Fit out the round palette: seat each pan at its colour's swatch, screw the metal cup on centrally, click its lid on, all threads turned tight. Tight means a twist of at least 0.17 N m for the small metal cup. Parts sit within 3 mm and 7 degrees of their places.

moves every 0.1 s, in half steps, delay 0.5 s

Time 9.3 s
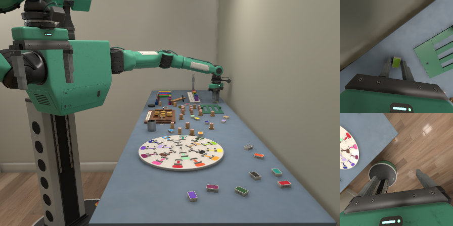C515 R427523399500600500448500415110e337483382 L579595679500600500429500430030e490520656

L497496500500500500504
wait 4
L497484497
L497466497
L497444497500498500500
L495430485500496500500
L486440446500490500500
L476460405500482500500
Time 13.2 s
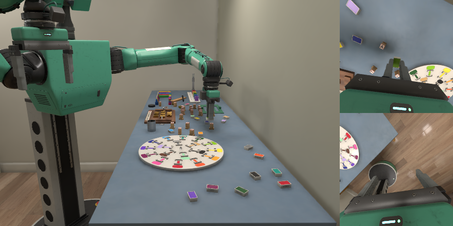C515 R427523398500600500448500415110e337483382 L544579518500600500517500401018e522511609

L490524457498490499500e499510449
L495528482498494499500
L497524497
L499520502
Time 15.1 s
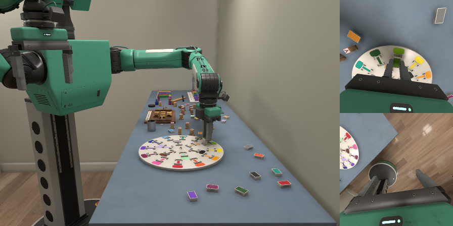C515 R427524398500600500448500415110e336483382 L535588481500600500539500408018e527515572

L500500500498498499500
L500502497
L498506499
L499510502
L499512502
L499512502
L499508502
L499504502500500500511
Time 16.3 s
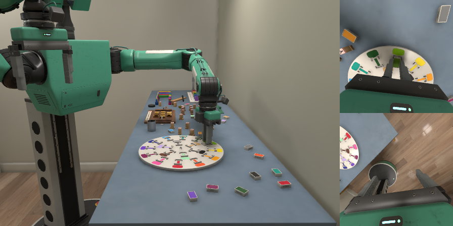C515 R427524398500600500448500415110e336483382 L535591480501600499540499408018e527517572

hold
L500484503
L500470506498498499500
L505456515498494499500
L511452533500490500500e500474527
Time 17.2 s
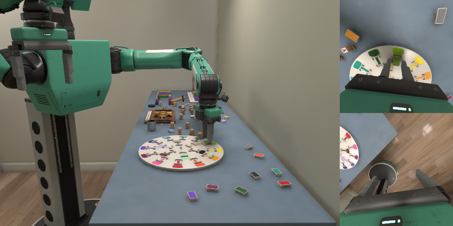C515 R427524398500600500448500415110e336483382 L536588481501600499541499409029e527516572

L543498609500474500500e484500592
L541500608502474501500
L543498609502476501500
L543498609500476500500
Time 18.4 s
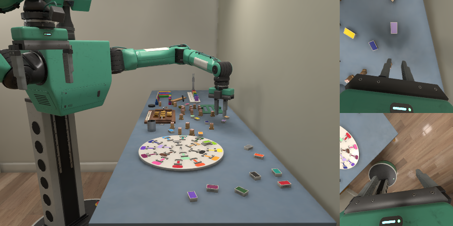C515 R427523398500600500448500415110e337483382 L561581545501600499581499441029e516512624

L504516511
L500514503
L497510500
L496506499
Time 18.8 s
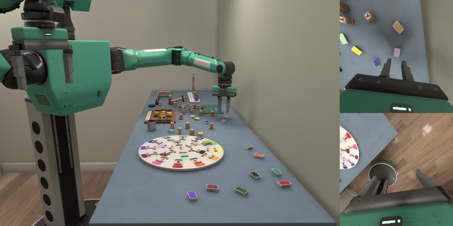C515 R427523398500600500448500415110e337483382 L568582561500600499588499453029e510514634

hold
hold
hold
hold
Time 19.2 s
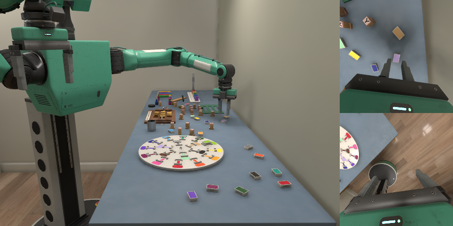C515 R427523398500600500448500415110e337483382 L569586564501600499589499455029e510516635

hold
L498498499
hold
L498498499
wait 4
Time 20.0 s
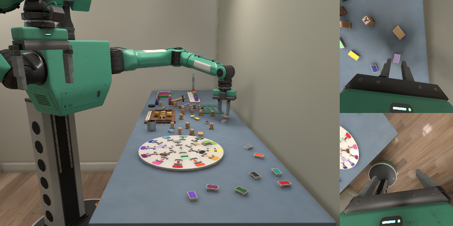C515 R427523398500600500448500415110e337483382 L569587563501600500589499455029e510516635

hold
L499510502500498500500e505494491
L499524502e507502492
L500528500e505508491
L499528502
L499520502
L497512500
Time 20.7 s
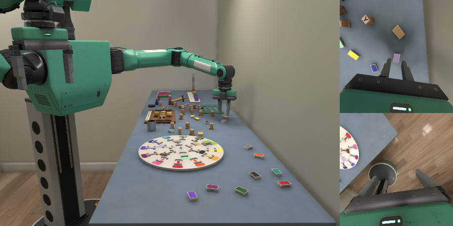C515 R427523398500600500448500415110e337483382 L569588563501600500589499455029e510515634

hold
hold
L499498502500500500484
hold
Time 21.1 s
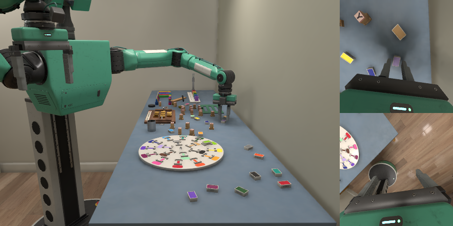C515 R427523398500600500448500415110e337483382 L569594563501600500590499455029e511517633

hold
hold
hold
L499498502500500500493
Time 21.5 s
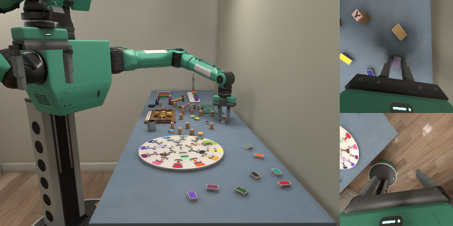C515 R427523398500600500448500415110e337483382 L569595563501600500590499455029e511517633

L499498502500500500504
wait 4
L498484499
L498466499
L496446499500502500500
L489434491500508500500
L466444460500522500500
L441462430500536500500e515480473
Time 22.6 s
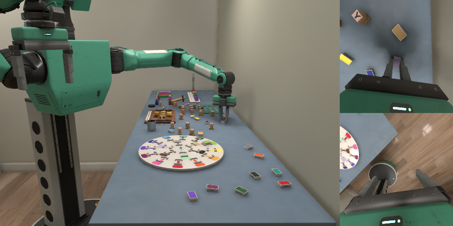C515 R427523398500600500448500415110e337483382 L569595563500600500590500455018e511517633

R498500499 L427480413500542500500
L424492407499542502500
L423498406500542503500
L421500408500544500500
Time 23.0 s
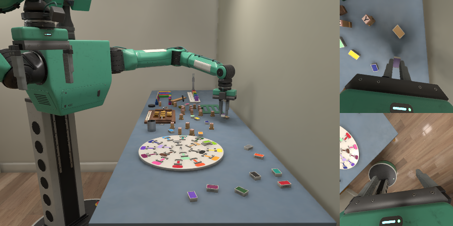C515 R427523399500600500448500415110e337483382 L568582561501600499587499451018e510514634

L421498408500544500500e530490436
L421498408500542500500e530488426
L424498407500542500500e529494421
L424498407499542502500e527498412
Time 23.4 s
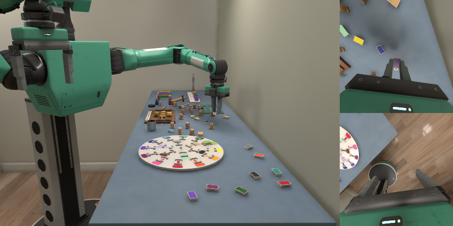C515 R427523398500600500448500415110e337483382 L552579541500600499568499426018e515512625

L424498407499542502500e522494411
L423498409499544502500
L423498409500544500500
L424498407498542499500
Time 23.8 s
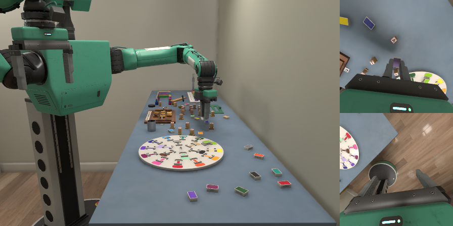C515 R427523398500600500448500415110e337483382 L537579523501600500543500410018e520510614

L427500410497540500500e503500396
L430502415497538500500e498498402
L441510430500534500500e494508413
L454518446500528500500e492516430
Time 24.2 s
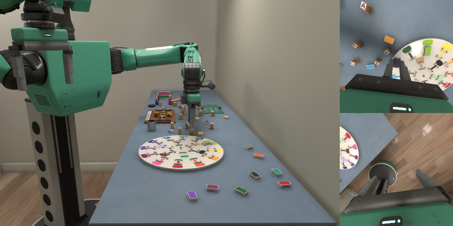C515 R427524398500600500448500415110e337484382 L520579502500600500511500401018e525510594

L474524469497518500500e494518458
L488528489497512500500e497514482
L496524499e500514494
L500516503
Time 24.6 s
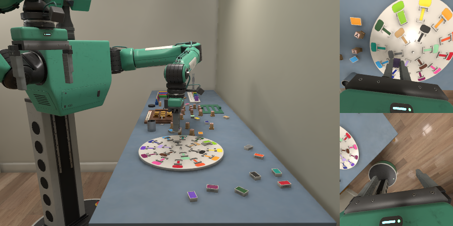C515 R427524398500600500448500415110e337483382 L502580479501600500476500403018e526510566

L500510503
L500506503
L499502502
hold
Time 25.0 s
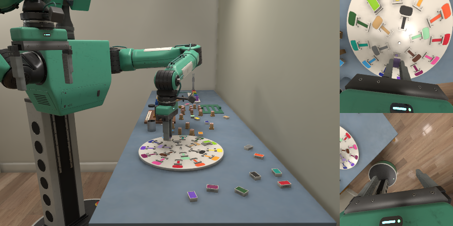C515 R427524398500600500448500415110e337483382 L497585473500600499464499407018e525512561

hold
hold
hold
L499498504
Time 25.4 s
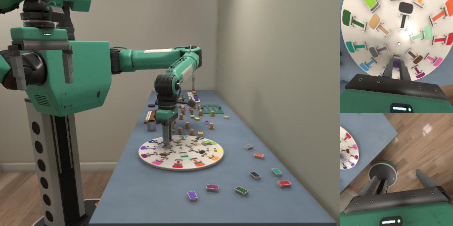C515 R427524398500600500448500415110e337483382 L497588473500600499464499407018e525514560

L500500506
hold
hold
hold
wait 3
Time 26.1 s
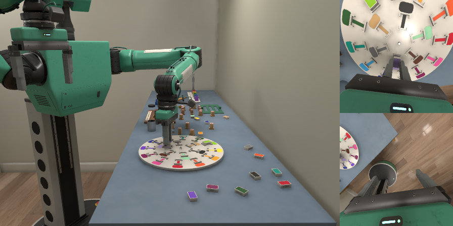C515 R427524398500600500448500415110e337483382 L497588473500600499464499407018e525514561

L499502504
L499508504
L497512503
L499510502501500498500
L500508503
L500506503500500500511
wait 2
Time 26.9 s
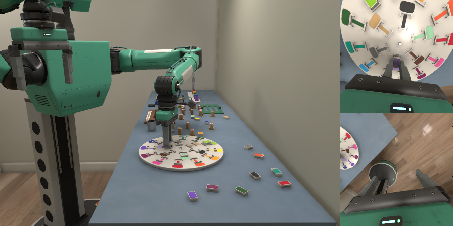C515 R427524398500600500448500415110e337483382 L497590473500600499464499407018e525515561

hold
hold
hold
L499486502
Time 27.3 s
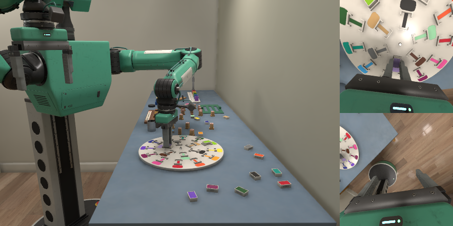C515 R427524398500600500448500415110e337483382 L497592473501600500464500407029e525516560

L500470506500500500512
L511454515500496500500
L525448532500492500500
L547462559500488500500e507476568
L568482580500484500500e508488594
L579494592499482502500e503500600
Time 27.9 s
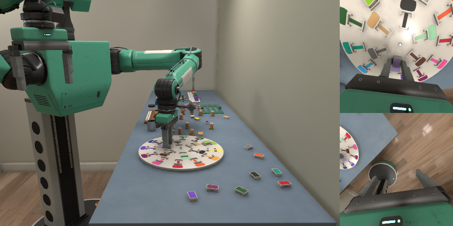C515 R427524398500600500448500415110e337483382 L497591473501600500464500407029e525516560

L580498594500482500500e497502601
L577498591500482500500e492502591
L573498587500482500500
L562502575500486500500
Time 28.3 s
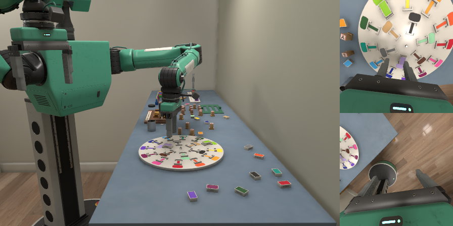C515 R426524398500600500448500415110e337483382 L503582480501600500469500405041e526510570

L549506559500488500500
L535510542501490498500
L520514526501494498500
L508516512
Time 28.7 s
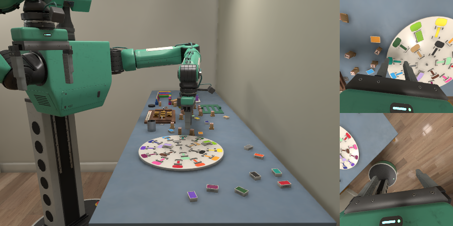C515 R427524398500600500448500415110e337483382 L521581500500600499483499402041e526510593

L502516504
L499512502
L497506500
hold
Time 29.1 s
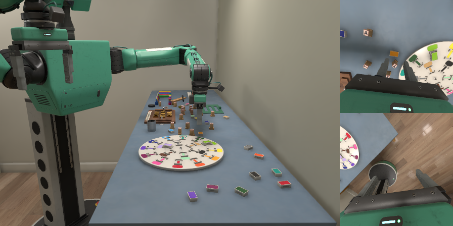C515 R427523398500600500448500415110e337483382 L532582514500600499492499400041e523512606

hold
hold
hold
L500512500e502498491
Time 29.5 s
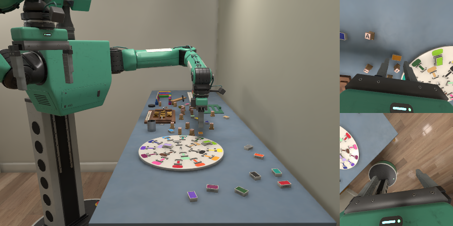C515 R427524398500600500448500415110e337483382 L534586515501600500493500400041e523514607

L500526500
L499530502
L499530502
L499522502
L500512503
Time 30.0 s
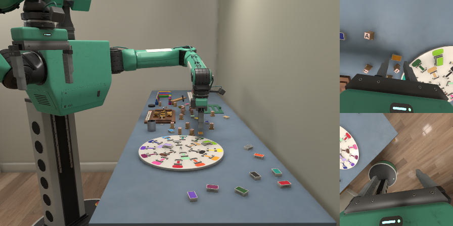C515 R427524398500600500448500415110e337483382 L533587515501600499493499400041e523514607

L500506503
hold
hold
L497498500500500500484
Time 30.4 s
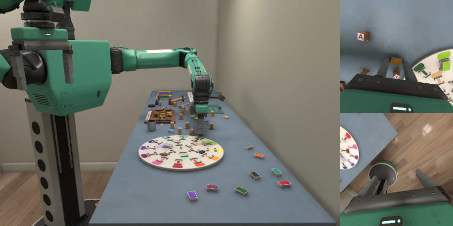C515 R427524398500600500448500415110e337483382 L534594515501600500493500400041e523516606

hold
L499498502
hold
L499498502500500500493
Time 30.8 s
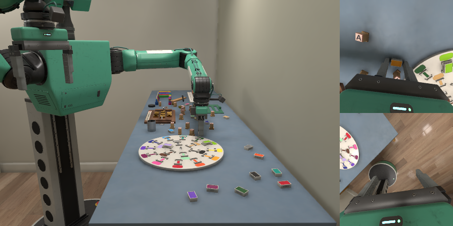C515 R427524398500600500448500415110e337483382 L534595515501600499493500400041e523517605

L499498502500500500504
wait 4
L499484502
L499468502
L498448499500496500500
L499432489500490500500
L499442449500474500500e511474451
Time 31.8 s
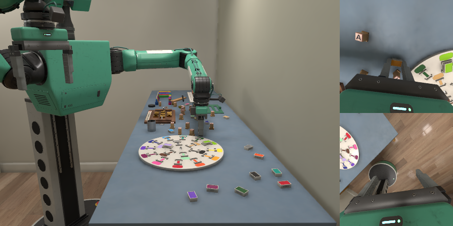C515 R427524398500600500448500415110e337483382 L534595515501600500493500400030e523517605

L498462408500458500500e518476409
L496482385500450500500
L496494380500448500500
L494498378498448499500
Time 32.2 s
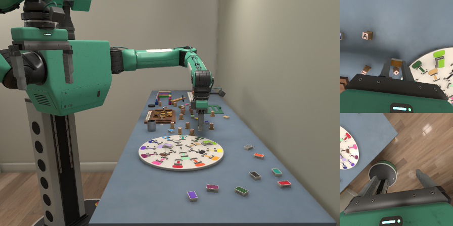C515 R427524398500600500448500415110e337483382 L534586514501600499496499400030e523515606

L495498381498448499500e494500378
L496500383498450499500
L496500385498452499500
L498510402498458499500
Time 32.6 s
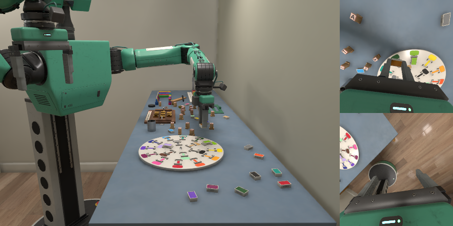C515 R427524398500600500448500415110e337483382 L533579490500600500532500405030e527510583

L499518425497464497500
L500526455497474497500
L500530482498484499500e491516471
L500524497e495510485
